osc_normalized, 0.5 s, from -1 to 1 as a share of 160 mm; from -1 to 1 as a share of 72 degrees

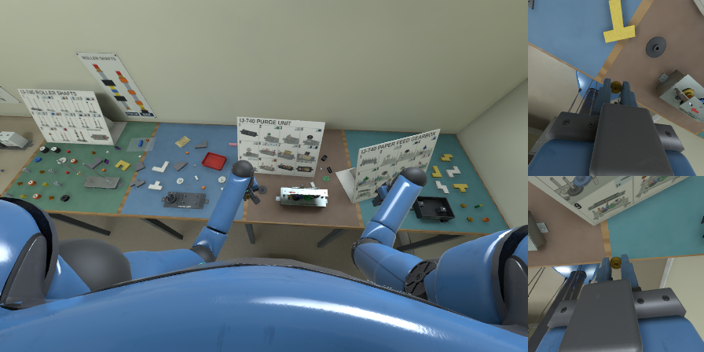R 437 -485 933, 0 0 -100, 9 -100 0, 20. L 445 92 926, 0 0 -100, 39 -92 0, 20. Base. Camera 96 3 1726, 50 2 -87, 5 -100 0

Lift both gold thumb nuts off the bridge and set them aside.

[-0.095, -0.394, -0.260, -0.002, 0.000, -0.251, 1.00, -0.069, 0.259, -0.281, 0.001, 0.002, -0.057, 1.00, 0.000, 0.000, 0.000]
